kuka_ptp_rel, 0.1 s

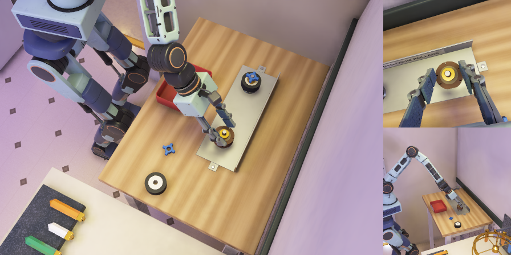R joints 6 41 -38 108 89 33 84, 568 -308 71, 55 -12 -83, -21 -98 0, 50. Torso joints 366. Camera 585 -753 985, -10 43 -90, 97 24 0

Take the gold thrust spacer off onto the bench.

GRIP(9.7)
